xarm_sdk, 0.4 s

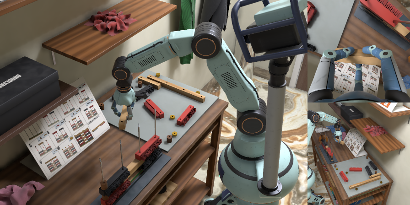R 493 -55 246, 1 -10 -100, 48 87 -8, 29, tips 0 -21 145, 18 9 145, -23 14 147. Base. Camera 220 1181 1289, 10 -78 -61, -99 -12 -1
arm.set_servo_cartesian([493.1, -55.3, 246.3, -175.2, 3.0, 151.4])
arm.set_gripper_position(175)
arm.move_thumb(0.0, -20.8, 145.4)
arm.move_index(17.8, 9.0, 145.0)
arm.move_middle(-23.5, 13.7, 146.9)
base.move(0.0, 0.0, 0.0)

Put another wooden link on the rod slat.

arm.set_servo_cartesian([465.6, 35.6, 307.5, -174.5, 2.8, 134.5])
arm.set_gripper_position(86)
arm.move_thumb(0.0, -18.4, 144.0)
arm.move_index(13.1, 9.6, 143.7)
arm.move_middle(-14.5, 6.7, 142.9)
